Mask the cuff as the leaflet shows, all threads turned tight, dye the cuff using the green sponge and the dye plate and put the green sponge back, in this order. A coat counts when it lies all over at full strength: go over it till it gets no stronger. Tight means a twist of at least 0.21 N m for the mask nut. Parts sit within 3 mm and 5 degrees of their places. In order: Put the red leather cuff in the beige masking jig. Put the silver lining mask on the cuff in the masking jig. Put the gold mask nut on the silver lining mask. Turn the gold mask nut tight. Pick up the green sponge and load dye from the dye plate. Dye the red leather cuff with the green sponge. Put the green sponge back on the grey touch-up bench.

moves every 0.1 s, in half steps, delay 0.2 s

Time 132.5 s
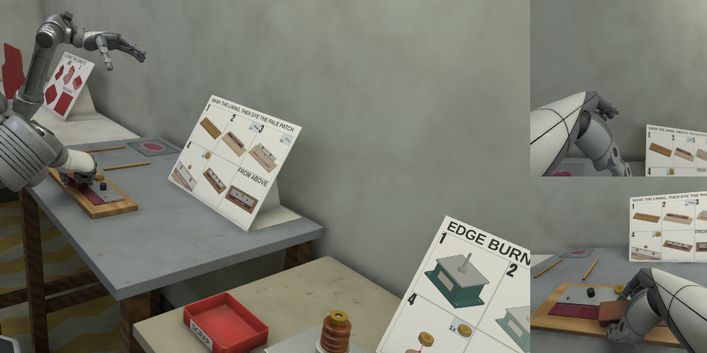C520 R381627569470580552587500550020t514525634i516578636m507547580r489543571e401569448 L397551640572556459438526426104t509510633i525388635m507387635r489387631e302608642

Rt501511497i501488497m500500498r500501498
Rt502518495i502481495m500500496r500500497
Rt501513497i501487497r500500497
Rt500506499i500494499m500500497r500500497
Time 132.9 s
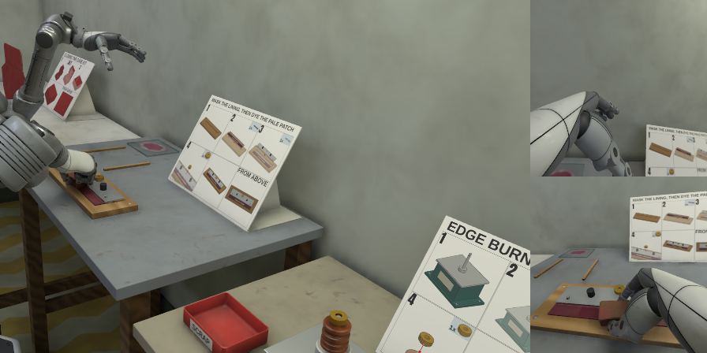C520 R381627569470580552587500550009t516533634i517569635m507547578r489544569e401569449 L397551640572556459438526426104t509510633i525388635m507387635r489387631e302608642

Rt500504499i501496499m500500497r500500497
Rt500505499m500500497r500500497
Rt500507499i501494499m500500497r500500497
Rt500507499m500500497r500501497
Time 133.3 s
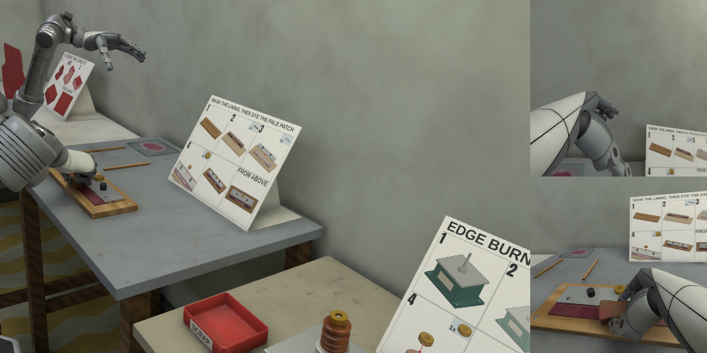C520 R381627569470580552587500550008t516533634i517568635m507547574r489544566e401569449 L397551640572556459438526426104t509510633i525388635m507387635r489387631e302608642

Rt500507498m500500497
R496498500t501508498i501493498m500501498r500501498
R493500506t501508498i501492498m500501498r500501498
R488502513t501508498m500501499
R482502523t501508498r500501499
